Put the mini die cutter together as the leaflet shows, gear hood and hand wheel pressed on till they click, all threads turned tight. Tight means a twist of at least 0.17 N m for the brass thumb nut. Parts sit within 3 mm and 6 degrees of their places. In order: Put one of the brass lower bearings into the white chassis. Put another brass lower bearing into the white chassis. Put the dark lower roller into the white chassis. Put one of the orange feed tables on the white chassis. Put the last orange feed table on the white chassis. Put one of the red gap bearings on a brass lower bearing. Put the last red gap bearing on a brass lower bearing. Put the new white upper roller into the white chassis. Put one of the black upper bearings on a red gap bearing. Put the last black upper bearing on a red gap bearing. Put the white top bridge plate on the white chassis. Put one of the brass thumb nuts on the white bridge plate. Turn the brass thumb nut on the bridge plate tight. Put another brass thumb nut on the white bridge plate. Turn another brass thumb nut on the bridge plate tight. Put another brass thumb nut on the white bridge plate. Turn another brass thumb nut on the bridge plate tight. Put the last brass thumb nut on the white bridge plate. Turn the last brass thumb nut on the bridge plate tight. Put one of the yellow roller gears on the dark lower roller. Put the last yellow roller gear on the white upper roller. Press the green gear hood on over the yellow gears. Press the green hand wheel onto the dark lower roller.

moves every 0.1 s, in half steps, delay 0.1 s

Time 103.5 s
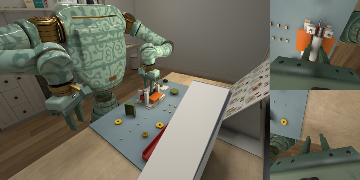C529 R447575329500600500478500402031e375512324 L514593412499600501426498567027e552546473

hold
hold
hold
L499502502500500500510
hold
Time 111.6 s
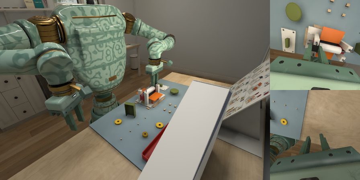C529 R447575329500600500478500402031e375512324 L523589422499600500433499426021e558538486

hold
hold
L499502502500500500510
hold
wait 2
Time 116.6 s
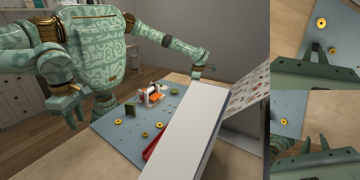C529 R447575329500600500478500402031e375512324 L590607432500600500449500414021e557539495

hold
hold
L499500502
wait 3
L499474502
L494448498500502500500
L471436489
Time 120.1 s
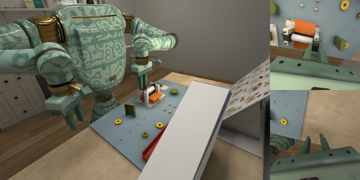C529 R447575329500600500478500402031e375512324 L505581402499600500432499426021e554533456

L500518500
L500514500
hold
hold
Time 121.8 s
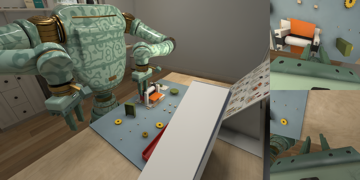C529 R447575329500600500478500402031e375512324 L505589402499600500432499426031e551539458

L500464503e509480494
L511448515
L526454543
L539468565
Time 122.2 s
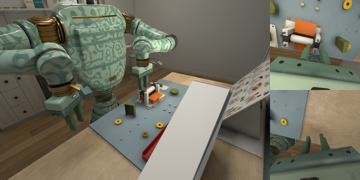C529 R447575329500600500478500402031e375512324 L506582404499600500432499426031e554535458

L546486577e529488587
L540496571e520498586
L530500554
L527500544
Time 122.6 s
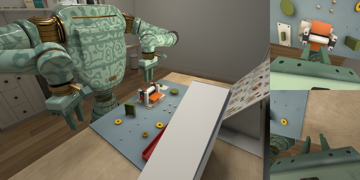C529 R447575329500600500478500402031e375512324 L515579419499600500432499426031e560532474

L531502549
L534502559
L536500563
L532502555
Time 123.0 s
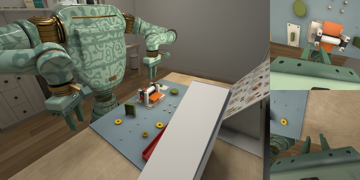C529 R447575329500600500478500402031e375512324 L522579429499600500432499426031e561530488

L526508543
L524520542e485506558
L530538551501502498500
L536552563
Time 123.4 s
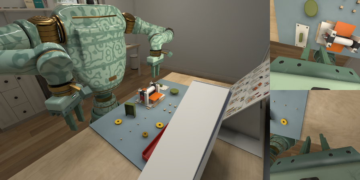C529 R447575329500600500478500402031e375512324 L528582439499600500432499427031e559529503

L541558569
L537558561
L526554543
L514540522
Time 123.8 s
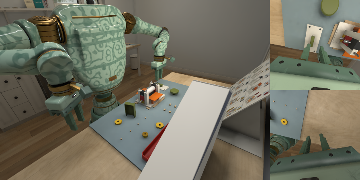C529 R447575329500600500478500402031e375512324 L535595452499600500432499427031e553528520

L504520508
hold
hold
L500498500
L500508500
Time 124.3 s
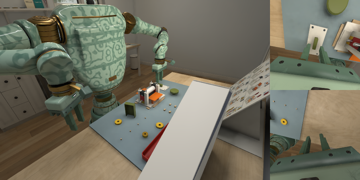C529 R447575329500600500478500402031e375512324 L536599453499600500432500427031e552528523

L501526498
L500540497
L501540498
L500530500
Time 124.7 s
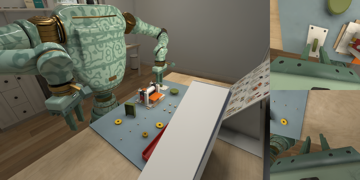C529 R447575329500600500478500402031e375512324 L537603453499600500432500427031e552531522

hold
hold
hold
L500500500501500498469
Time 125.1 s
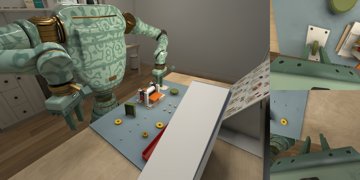C529 R447575329500600500478500402031e375512324 L537607453499600500432500427031e551533521

hold
hold
hold
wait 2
L498474499
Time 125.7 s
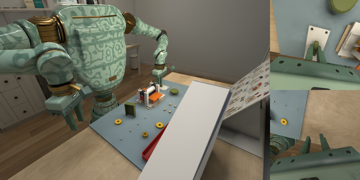C529 R447575329500600500478500402031e375512324 L537607453500600500432500427013e551533521

L498446496500504500500
L493424483500516500500
L486412468500532500500
L481408454500544500500
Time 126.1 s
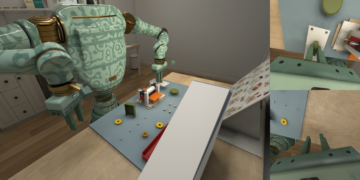C529 R447575329500600500478500402031e375512324 L536596451500600500426500432013e553530521

L478412448500552500500
L479428450499550502500
L481448457499542502500
L483470466500536500500
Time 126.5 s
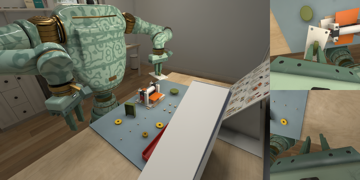C529 R447575329500600500478500402031e375512324 L531579441500600500408500462013e558528510

L481486464500538500500
L472492453500552500500
L464492440500568500500
L457492430499580502500
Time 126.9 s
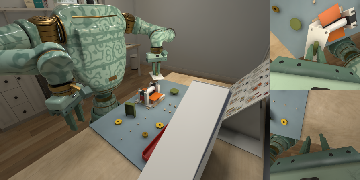C529 R447575329499600500478500402031e375512324 L527576432500600500400500495013e561529498

L454492427499582502500e493526404
L456492431500580500500e486526406
L458496438500574500500
L471512455500554500500
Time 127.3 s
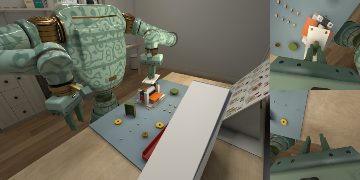C529 R447575329499600500478500402031e375512324 L518575417499600500414499551013e559534478

L484528474499530502500
L494524491499512502500
hold
hold
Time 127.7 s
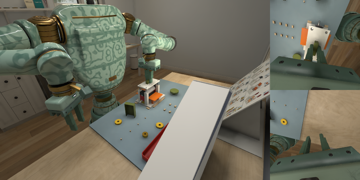C529 R447575329500600500478500402031e375512324 L514579412498600500426498567013e556539470

hold
L499504502501500498500
L499510502500502497500
L499512502
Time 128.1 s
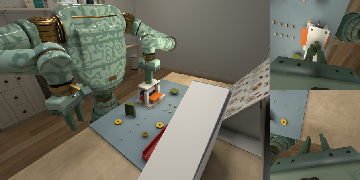C529 R447575329500600500478500402031e375512324 L514580412499600500426499568013e556539470

L499510502
hold
hold
hold
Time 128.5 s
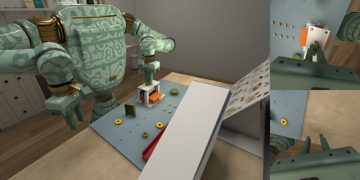C529 R447575329500600500478500402031e375512324 L514582412499600500427500568013e555541471

L499508502
L499516502
L499516502
L500510500
L500506500
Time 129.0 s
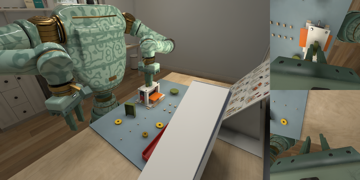C529 R447575329500600500478500402031e375512324 L514584412499600500427500568013e554543472

hold
hold
L500502500500500500510
hold
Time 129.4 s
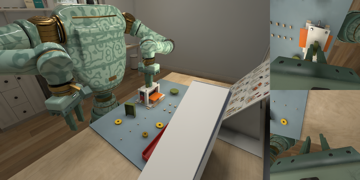C529 R447575329500600500478500402031e375512324 L514585412499600500427500568016e554543472

hold
L499498502
L499494502
L499474502e506484492
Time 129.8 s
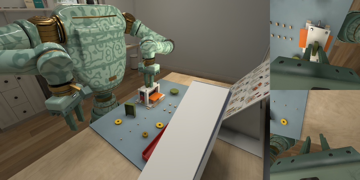C529 R447575329500600500478500402031e375512324 L514585412499600500427500568023e554544472

L502454501e514468488
L510456500500492500500
L522470501500484500503
L541486505500470500500
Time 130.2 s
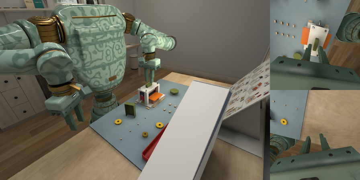C529 R447575329500600500478500402031e375512324 L515578412500600500425500567023e556539471

L559494508500458500500
L560500506500456500500
L553502506500460500500
L553506506500462500500e503500530
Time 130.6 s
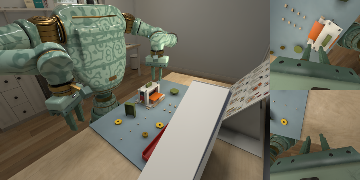C529 R447575329500600500478500402031e375512324 L526577413499600500409499542026e559534476

L559510508500458500504e501504530
L576522510500444500500e499506536
L592532509500432497500
L601542511500426497500
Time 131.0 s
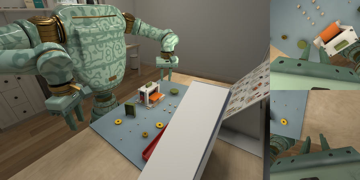C529 R447575329500600500478500402031e375512324 L538579414499600500401499514030e559535483

L603544510498424499505
L602544512500424500500
L602544512501426498500
L599544509500426497500
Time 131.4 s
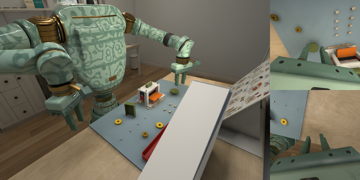C529 R447575329500600500478500402031e375512324 L562589417499600501411499454035e559536489

L593544508498430499503
L571544507498448499500
L544542504500468497500
L519526501500486497500
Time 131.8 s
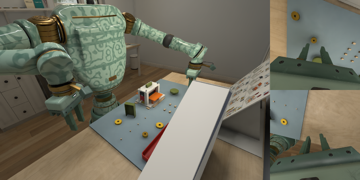C529 R447575329500600500478500402031e375512324 L579599418499600501439500421038e558538487

hold
L500500500
hold
L498502499
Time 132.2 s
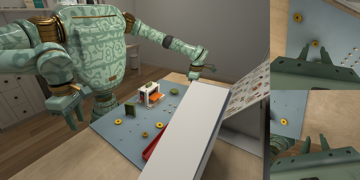C529 R447575329500600500478500402031e375512324 L581601418500600500442500419038e557539486

L500514497500502500500
L502530497500506500500
L501536498
L498532499
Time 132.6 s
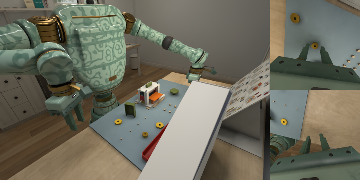C529 R447575329500600500478500402031e375512324 L581606418500600500440500420038e557540485

L500518500
hold
hold
L499498502500502500462
hold
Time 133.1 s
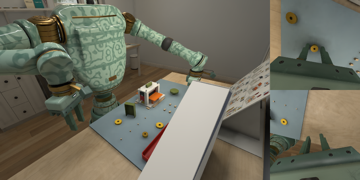C529 R447575329500600500478500402031e375512324 L581609418500600500440500420038e556542484

hold
hold
hold
hold
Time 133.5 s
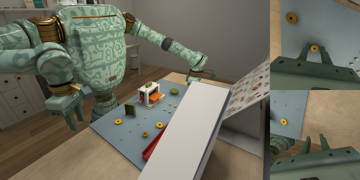C529 R447575329500600500478500402031e375512324 L581609418500600500439500421027e556542484

hold
hold
L497474500498498499500
L490448500498496499500
L463434500500492500500
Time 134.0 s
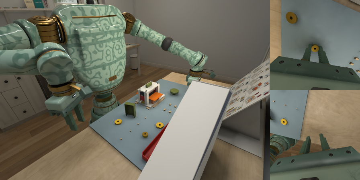C529 R447575329500600500478500402031e375512324 L581607418500600500439500420023e556542485

L433436501502486501500
L410442502502480501500
L401446501500476503500
L398448501500476503500e507484507
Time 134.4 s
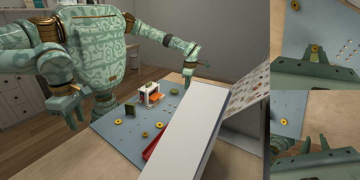C529 R447575329500600500478500402031e375512324 L569594418501600500447500415023e558537490

L398448501500476503500
L396448501500476503500
L397446500500476503500
L400448499500478503500
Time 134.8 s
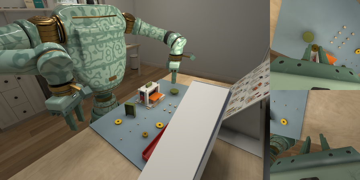C529 R447575329499600500478500402031e375512324 L548583418500600500463500407023e560532490

L407456500500480503500
L430484502500484503500
L454508502499490502500
L477514501500494500500
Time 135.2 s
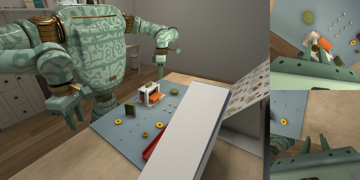C529 R447575329500600500478500402031e375512324 L530575418499600500476500403023e562527484

hold
hold
hold
L500512500
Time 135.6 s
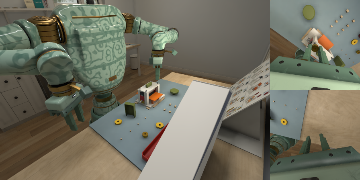C529 R447575329500600500478500402031e375512324 L527577419499600500479500402023e562528482

L500524500
L499526502
L499520502
L499516502e494520505
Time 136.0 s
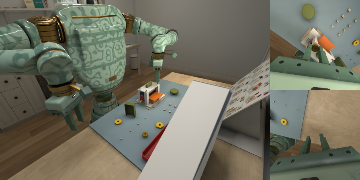C529 R447575329500600500478500402031e375512324 L527581418499600500479500402023e561530483

L500512500
L500510500
hold
hold
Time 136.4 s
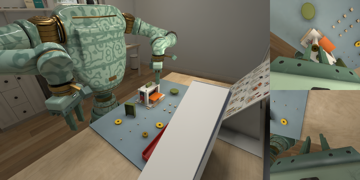C529 R447575329500600500478500402031e375512324 L527584419499600500479500402023e560533483

L498502499499544502500
L498502499499586502500
L498502499499608502500e492520501
L498502499499610502500
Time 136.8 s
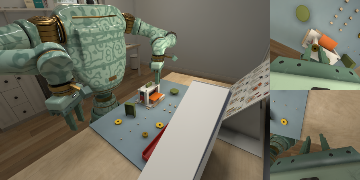C529 R447575329500600500478500402031e375512324 L527584419499600500451500413023e560534484

L498502499500610500500e489524502
L498502499500608500500
L498502499502608501500
L498502499502610501500e488524499
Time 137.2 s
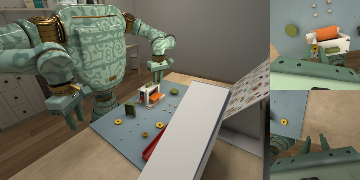C529 R447575329500600500478500402031e375512324 L528584419499600500404499472023e558538484

L498502499502610501500
L498502499499610502500
L498502499499610502500e486528500
L498502499500610500500
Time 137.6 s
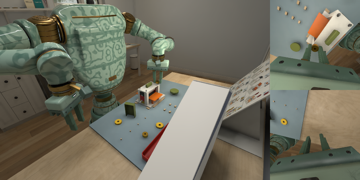C529 R447575329500600500478500402031e375512324 L528584419499600501408499538023e556542484

L497502498500610500500e482528497
L496502499502610501500
L497502500502610501500
L497502500502610501500
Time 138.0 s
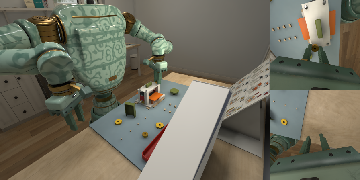C529 R447575329500600500478500402031e375512324 L528584419500600500470500596023e553547484

L497502500502610501500e498504499
L497502500502610501500
L497502500502608501500e500500500
L497502500502608501500
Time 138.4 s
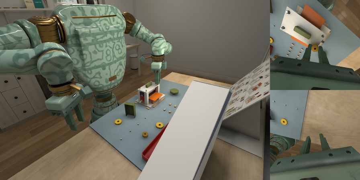C529 R447575329500600500478500402031e375512324 L528584419500600500546500589023e552549484

L497502500502610501500e500500500
L497502500502610501500
L497502500502610501500e500502500
L497502500502610501500e500498500
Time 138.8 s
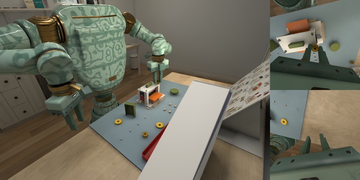C529 R447575329500600500478500402031e375512324 L528584419500600499595500531023e551549484

L497502500500610500500
L497502500500608500500e500498500
L497502500502610501500
L497502500502602501500
